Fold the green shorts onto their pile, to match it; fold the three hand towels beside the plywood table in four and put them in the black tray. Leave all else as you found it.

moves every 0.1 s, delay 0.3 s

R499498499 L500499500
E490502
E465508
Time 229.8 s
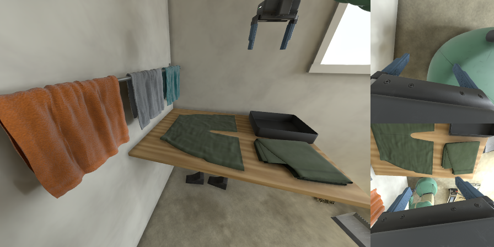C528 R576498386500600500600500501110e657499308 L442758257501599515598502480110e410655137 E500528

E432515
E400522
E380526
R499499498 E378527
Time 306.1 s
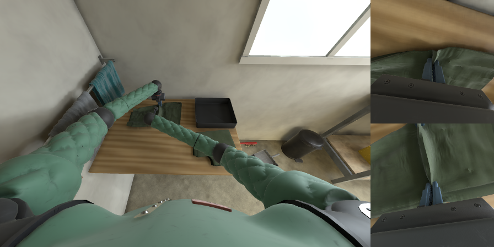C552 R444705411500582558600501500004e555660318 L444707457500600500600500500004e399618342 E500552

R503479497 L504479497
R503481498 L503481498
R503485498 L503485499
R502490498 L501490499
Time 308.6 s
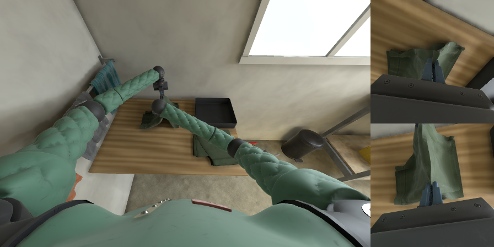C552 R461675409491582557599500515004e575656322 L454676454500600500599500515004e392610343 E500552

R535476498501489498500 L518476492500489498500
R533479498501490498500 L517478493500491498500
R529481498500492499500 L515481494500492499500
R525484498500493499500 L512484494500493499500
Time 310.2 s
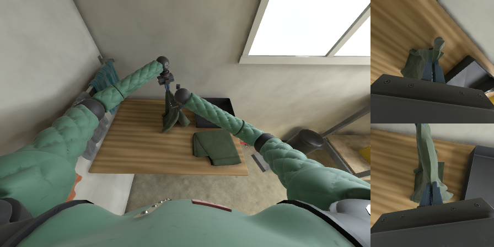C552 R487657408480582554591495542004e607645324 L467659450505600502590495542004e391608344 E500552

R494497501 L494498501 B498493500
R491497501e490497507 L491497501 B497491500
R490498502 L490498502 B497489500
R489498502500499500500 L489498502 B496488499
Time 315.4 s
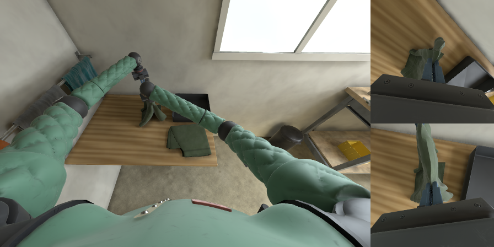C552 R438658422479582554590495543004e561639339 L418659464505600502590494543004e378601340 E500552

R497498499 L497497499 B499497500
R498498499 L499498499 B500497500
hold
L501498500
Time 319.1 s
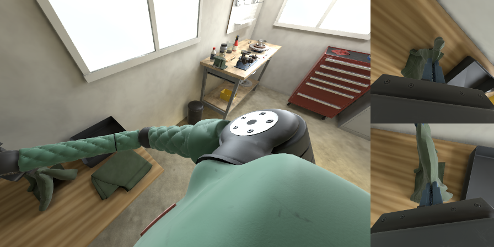C548 R309659290445582515520495598004e450639339 L263660298501600506519494598004e341602194 E447548

E444496
hold
hold
hold
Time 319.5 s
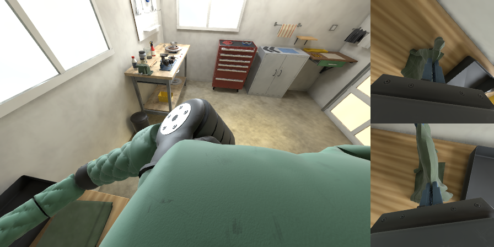C546 R305660183444582485467495594004e402640297 L262661168498600505467494594004e382602117 E416546

hold
hold
hold
hold
E510501
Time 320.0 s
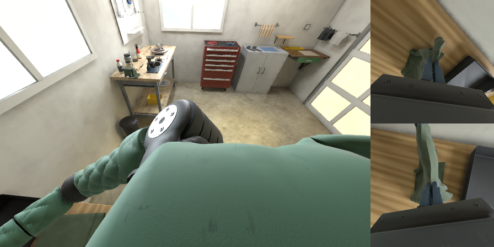C545 R307660176445582483464495593004e400640293 L265661158498600505463494593004e386602112 E414546

E531502
E560504
E592506
E619508
E642509
E658510
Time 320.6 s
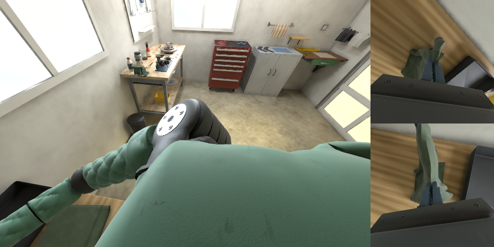C546 R303660196443582489474495596004e407640303 L258661184498600505473494596004e375602125 E420546

E665510
E662510
E652510
E634509
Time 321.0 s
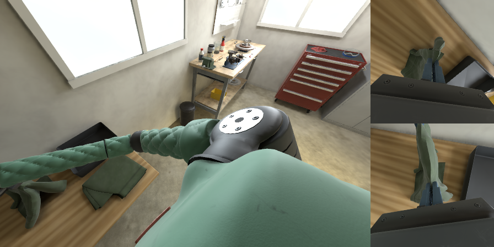C548 R315659307446582520528495596004e460639343 L271660320502600505528494596004e339601209 E452548

E609507
E578505
E545503
hold
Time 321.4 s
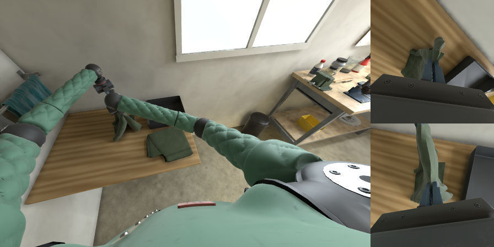C551 R414658414473582551585495553004e546638344 L389659453505600503585494553004e366600324 E494551

hold
hold
hold
hold
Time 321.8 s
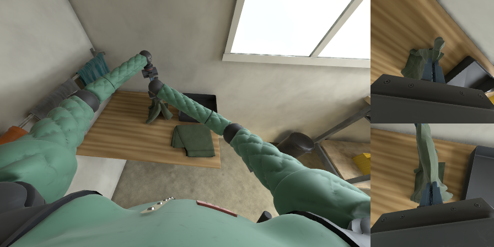C552 R453658428484582555594495534004e568638334 L436659471505600502594494535004e388600350 E505552

hold
R501497498
R501493498e495493502 L501493499e514495506
R501485499e494485502 L501484499e514487506
R501476499e494478502 L501476498e514480506
R501471498e494475502 L501471498e514477507
R501472498e494475503 L501472498e514477507
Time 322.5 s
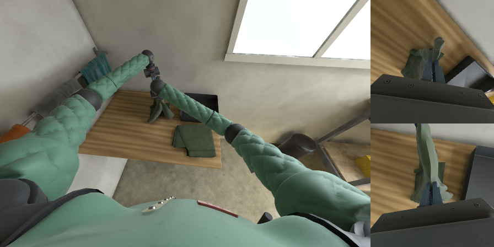C552 R455657428485582556594495534004e569637333 L438659472505600502594494534004e389599351 E506552

R501476498e494476502 L501475498e515478507
R501477499e494476502 L501477499e515478507
R501477499e494477502 L501477499e515478507
R501481499e494478501 L501481499e515481506
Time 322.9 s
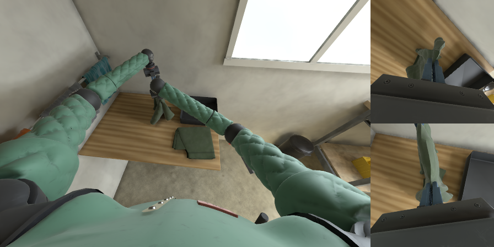C552 R455656429485582556594495534004e569636333 L438657472505600502594494534004e388599351 E506552

R501490498e494485500 L501489498e516488506
R501496498 Le515495507
hold
hold
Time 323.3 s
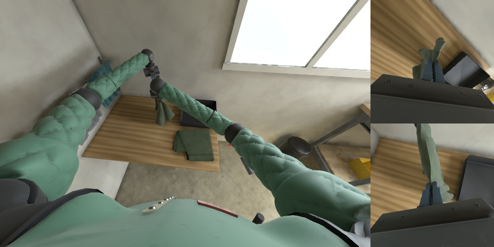C552 R455657428485582555594495534004e569638333 L438658472505600502594494534004e388600351 E506552

L501497499
hold
hold
hold
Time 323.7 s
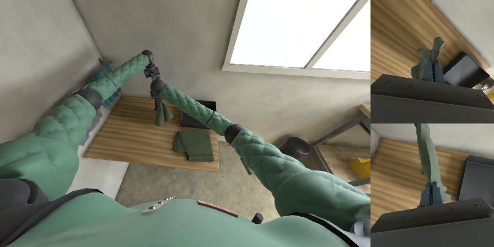C552 R455658428485582555594495534004e569638333 L438659472505600502594494534004e389600351 E506552

hold
hold
hold
hold
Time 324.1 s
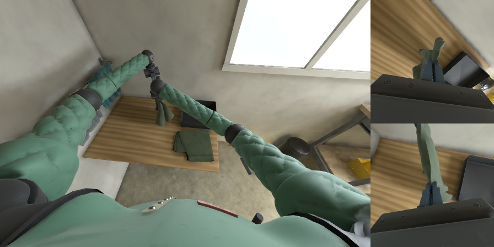C552 R455657428485582555594495534004e569638333 L438659472505600502594494534004e388600351 E506552

hold
R506497495501498500500 L503497492501497500500
R511496491501495499500 L505496486501495499500
R515496488501493499500 L507496482501493498500
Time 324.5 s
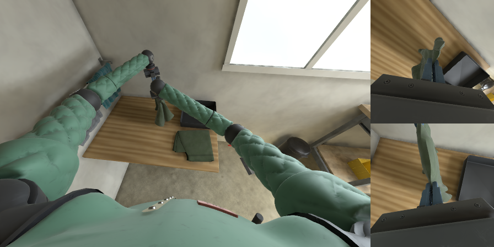C552 R455658428485582555594495534004e569638333 L438659472505600502594494534004e389600351 E506552

R516496487501493499500 L508495480501492498500
R518497486501492498500 L509496478501491498500
R519497486501492498500 L509497477501491498500
R521496485501491498500 L510497475501490498500
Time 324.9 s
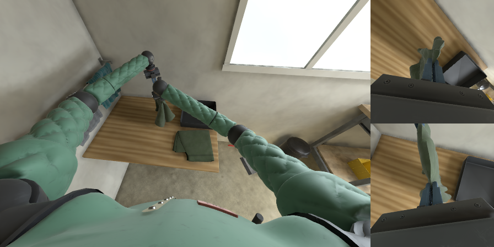C552 R459657425482581555591493540004e577640331 L440658466507600504591492541004e383603347 E506552

R521497484501490498500e526496497 L512497473501489498500
R523497483501490498500e529495496 L512497472501488497500
R525497482501489498500 L514498469501488497500
R526498481501489498500 L514498467501488498500
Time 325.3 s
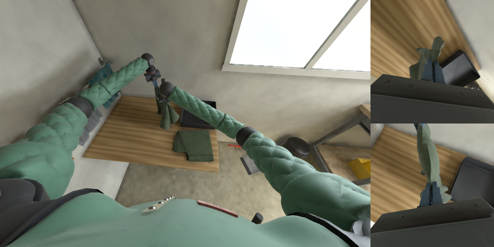C552 R467656420478581554586490551004e589640329 L444658457509599507584489554004e376607341 E506552

R527498480501488499500 L516498465501488499500
R529498480501488499500 L517498464500488499500e495509491
R530498480501488499500 L517498463500488499500e496509492
R531498480501487500500 L519498461500487500500e497510492
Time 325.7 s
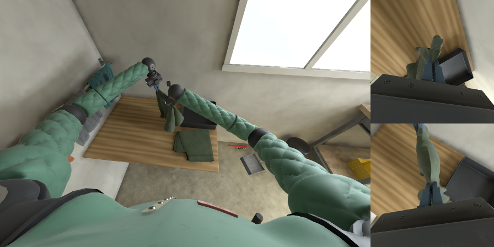C552 R476656414473581552578487562004e600639327 L449658446510599510574486566004e371611336 E506552

R532499479501486500500 L520499460501487500500e499511492
R533498479501486500500 L520498459501486499500e500512492
R533498478500486499500 L520499458500486499500e501513492
R532498477500487499500 L520499458500487499500
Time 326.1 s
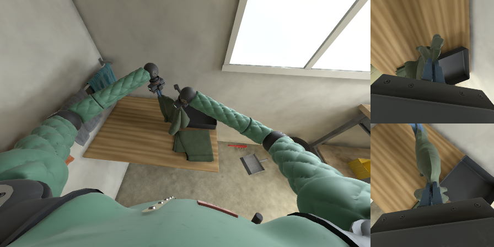C552 R490656405463580547563485576004e621636319 L457657429509599513559484580004e365615329 E506552

R532498477501486500500 L521499458500487499500
R530499475501486500500 L521499458500488500500
R530499474500487500500 L521498458500491500500
R528499473500490500500 L521499459500493500500e507511498
